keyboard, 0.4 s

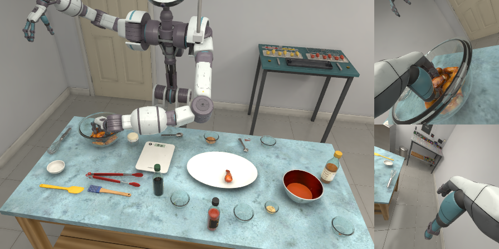R -861 611 1648, 0 100 -1, -54 -1 -84, 119, tips 21 -14 152, 30 130 154, 6 130 155. L -462 1019 1216, -30 95 13, 66 30 -69, 36, tips 22 -30 152, 30 -80 154, 6 -93 154. Base. Camera 1060, 2 61 79, 100 -3 0

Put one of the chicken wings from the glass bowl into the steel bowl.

L> d1 r10 s1 x17 thumb -1 -2 0 index 0 3 0 middle 0 1 0
